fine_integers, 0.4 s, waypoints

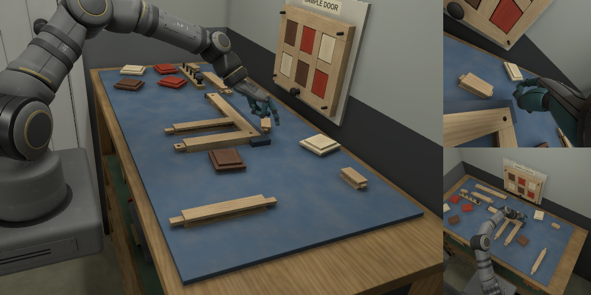R 597 122 65, 6 -7 -100, 70 -71 9, 0, tips 28 65 79, 24 92 102, 4 34 54. Base. Camera 150 -642 482, 36 79 -49, 92 -39 6
59696,12231,6506,28231,11601,482,0,2780,6543,7938,2422,9221,10213,444,3382,5396,0,0,0

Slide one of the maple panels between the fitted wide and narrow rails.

66962,4988,6246,23004,19697,1355,0,2758,6573,7980,2415,9227,10229,450,3340,5431,-10,-3,0
